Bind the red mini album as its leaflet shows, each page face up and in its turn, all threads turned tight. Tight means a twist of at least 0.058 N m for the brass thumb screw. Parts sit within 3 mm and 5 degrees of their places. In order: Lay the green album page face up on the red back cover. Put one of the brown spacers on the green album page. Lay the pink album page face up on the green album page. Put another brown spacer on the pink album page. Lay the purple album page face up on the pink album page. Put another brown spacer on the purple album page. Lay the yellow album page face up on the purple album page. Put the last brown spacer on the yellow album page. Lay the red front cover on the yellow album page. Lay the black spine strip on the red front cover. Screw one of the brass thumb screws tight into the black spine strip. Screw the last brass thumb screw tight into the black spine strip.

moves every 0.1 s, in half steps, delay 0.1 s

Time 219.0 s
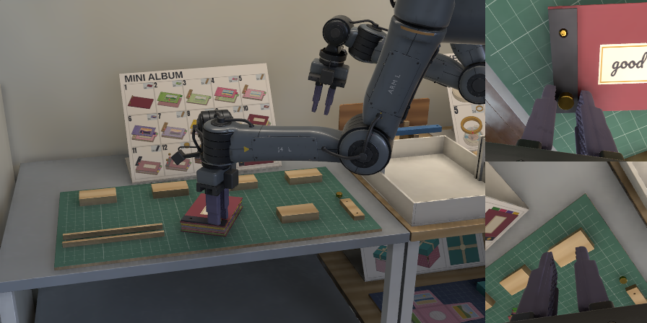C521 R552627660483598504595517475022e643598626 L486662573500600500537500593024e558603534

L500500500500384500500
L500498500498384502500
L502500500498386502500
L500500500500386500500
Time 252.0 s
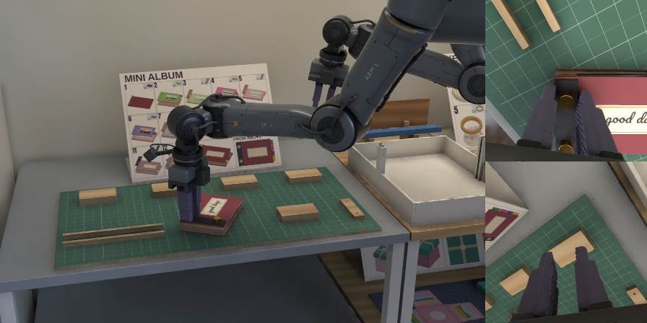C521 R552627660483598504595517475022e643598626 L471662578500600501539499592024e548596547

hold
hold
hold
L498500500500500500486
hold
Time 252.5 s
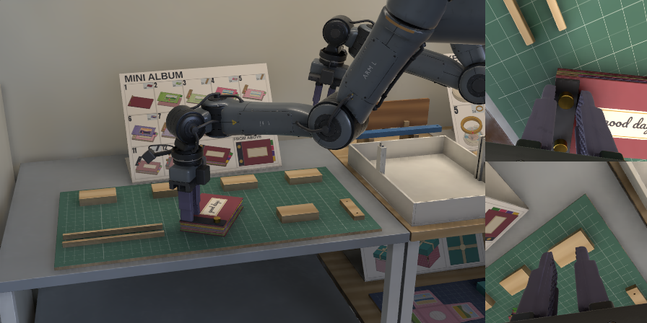C521 R552627660483599504595517475022e643598626 L471662578500600500536500593024e546595548

hold
hold
hold
hold
L500500500500508500495
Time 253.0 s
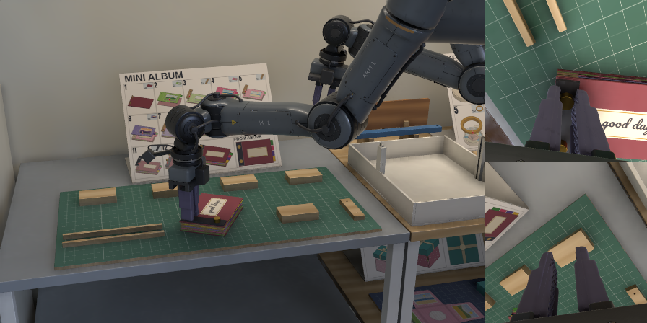C521 R552627660483599504595517475022e643598626 L470662578500600500536500593015e546595548

L500500500500550500504
L500500500500594500500
L500500500500612502500
L500500500500616500500
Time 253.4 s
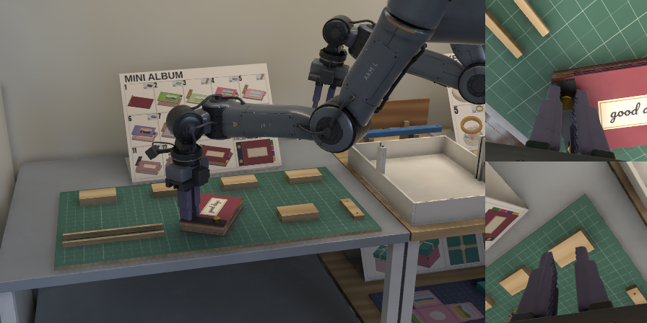C521 R552627660483599504595517475022e643598626 L470662578500600500567500574015e547597545

L500500498500618500500
L500500498500616500500
L500500498500616500500
L500500500502618500500
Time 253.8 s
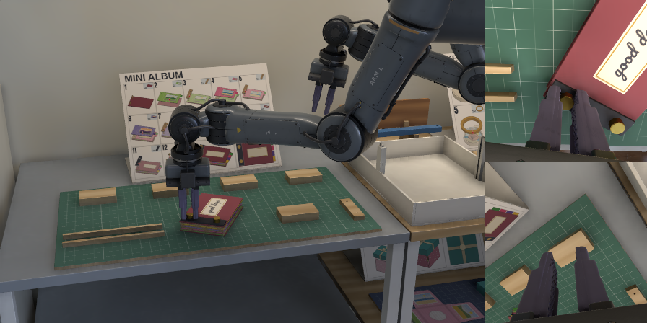C521 R552627660483599504595517475022e642598626 L470662578500600500600500495015e550599540

L500500500500616500500
L500500498500616500500
L500500498500616500500
L500500498500616500500
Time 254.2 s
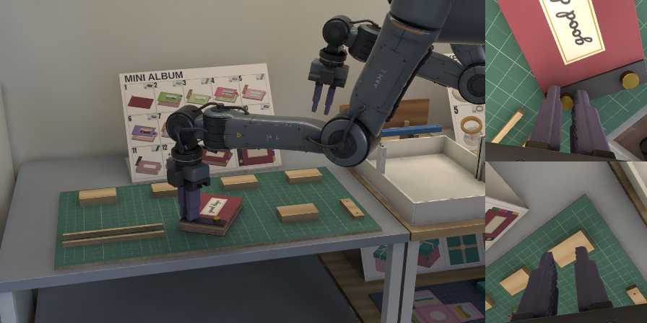C521 R552627660483599504595517475022e642598626 L470662578500600500558500419015e551600537

L500500500500616500500
L500500500500616500500
L500500500500614500500e475492494
L498502500500614500500
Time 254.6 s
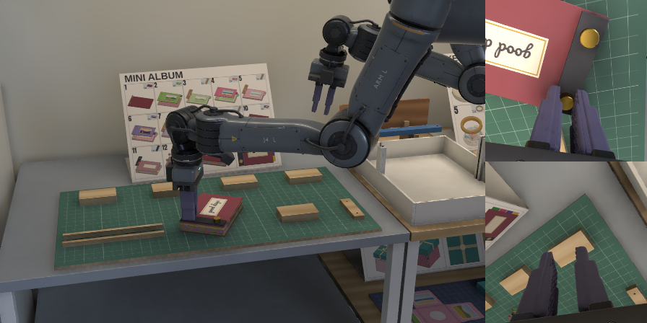C521 R552627660483598504595517475022e643598626 L470662578500600500473500404015e550600536

L498500498500616500500
L498500498498616500500
L498500500498614500500
L498500500500614500500
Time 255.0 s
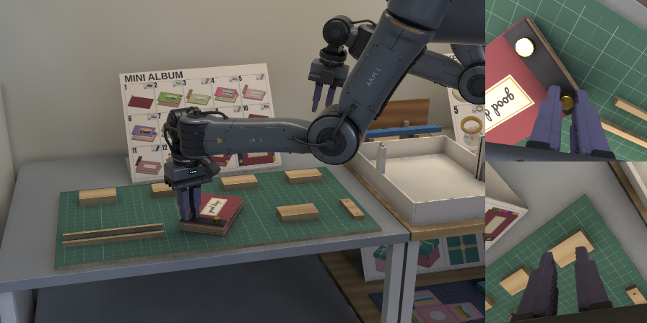C521 R552627660483599504595517475022e643598626 L470662578500600500408500460015e543597534

L498500500500616500500
L500500500500616500500
L500500500500616500500
L498500500500614500500
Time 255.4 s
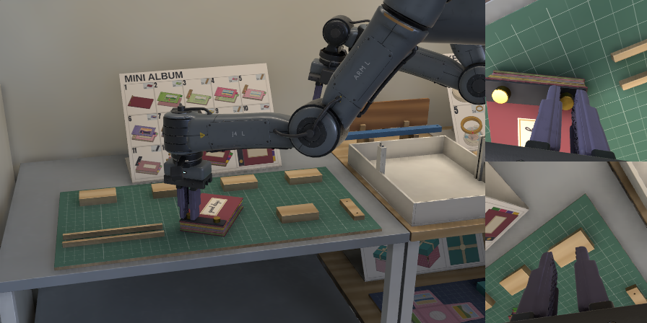C521 R552627660483598504595517475022e642598626 L470662578500600500411500546015e534593531

L498500500500614500500
L498500498500616500500e468476481
L498500498500616500500
L500500500500614500500
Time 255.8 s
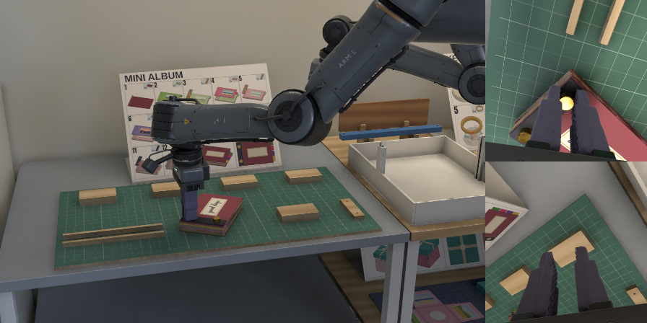C521 R552627660483598504595517475022e642598626 L470662578500600500480500598015e525587527

L500500500500614502500
L500500500500608500510
L500500500500566500509
L500500500500522500500
